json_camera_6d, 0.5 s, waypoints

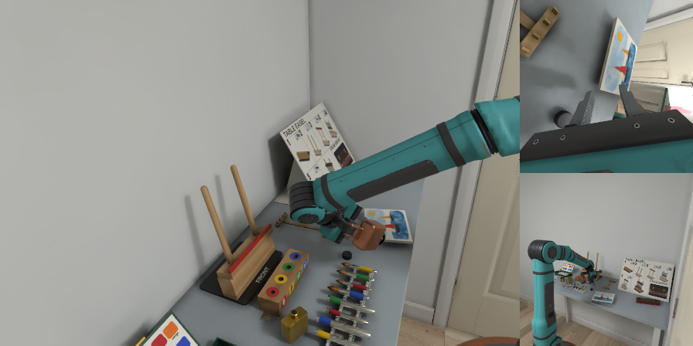R 276 157 889, 75 39 54, 51 -85 -9, 45. Camera 588, -8 -91 -42
{"arm": {"position": [0.276, 0.157, 0.889], "rotation": [-0.425, -0.343, 0.837, 0.512, -0.854, -0.090], "gripper": 0.045}}

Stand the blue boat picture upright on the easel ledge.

{"arm": {"position": [0.282, 0.170, 0.898], "rotation": [-0.426, -0.344, 0.837, 0.513, -0.854, -0.091], "gripper": 0.023}}
